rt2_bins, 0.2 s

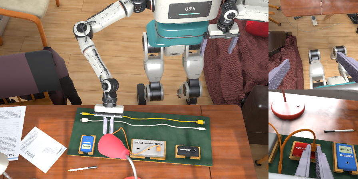R 637 -437 809, 70 -12 -70, -18 -98 0, 13. L 300 120 986, 0 0 -100, 0 -100 0, 128. Base. Camera 1251 -366 2113, -56 5 -83, 9 100 0

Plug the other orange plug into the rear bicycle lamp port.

0 128 128 127 128 128 128 200 128 128 128 128 128 128 0 128 128 128
